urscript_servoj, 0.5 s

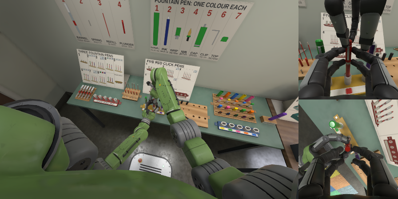R joints -30 10 50 41 135 126 -164, 513 55 149, 0 0 -100, 87 -50 0, 22, tips 18 -19 147, 18 18 147, -18 19 146, -18 -19 147. L joints -25 -14 -3 85 31 31 47, 519 72 102, 99 -15 -2, -15 -99 0, 10, tips 19 13 146, 18 -13 146, -18 -13 146, -18 14 145. Torso joints 806. Base. Camera 99 16 840, 51 11 -86, 22 -98 0
servoj([-0.5290, 0.1757, 0.8801, 0.7103, 2.3606, 2.2027, -2.8675]) # right
rq_move(211) # right
set_thumb([0.018, -0.019, 0.147]) # right
set_index([0.018, 0.018, 0.147]) # right
set_middle([-0.018, 0.019, 0.146]) # right
set_ring([-0.018, -0.019, 0.147]) # right
servoj([-0.4377, -0.2507, -0.0538, 1.4757, 0.5381, 0.5443, 0.8189]) # left
rq_move(234) # left
set_thumb([0.019, 0.013, 0.146]) # left
set_index([0.018, -0.013, 0.146]) # left
set_middle([-0.018, -0.013, 0.146]) # left
set_ring([-0.018, 0.014, 0.145]) # left
set_torso([0.806])
set_base([0.000, 0.000, 0.0000])

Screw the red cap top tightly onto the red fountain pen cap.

servoj([-0.5316, 0.1795, 0.8728, 0.7098, 2.3644, 2.1966, -2.8592]) # right
rq_move(243) # right
set_thumb([0.018, -0.011, 0.147]) # right
set_index([0.018, 0.010, 0.147]) # right
set_middle([-0.018, 0.011, 0.146]) # right
set_ring([-0.018, -0.011, 0.147]) # right
servoj([-0.4375, -0.2500, -0.0542, 1.4747, 0.5369, 0.5449, 0.8197]) # left
rq_move(255) # left
set_thumb([0.019, 0.008, 0.144]) # left
set_index([0.018, -0.005, 0.143]) # left
set_middle([-0.018, -0.006, 0.143]) # left
set_ring([-0.018, 0.004, 0.142]) # left
set_base([0.000, 0.000, -0.0001])
